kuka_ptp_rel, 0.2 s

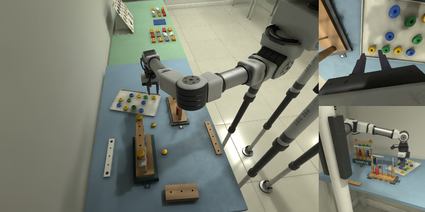R joints -26 93 102 105 90 77 11, 681 -213 857, -1 -1 -100, 100 1 -1, 36. Torso joints 668. Base. Camera 706 490 1521, -5 -66 -75, -99 12 -4

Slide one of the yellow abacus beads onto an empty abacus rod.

PTP_REL {A1 0.13, A2 -0.11, A3 0.11, A4 -0.14, A5 0.12, A6 -0.08, A7 -0.02}
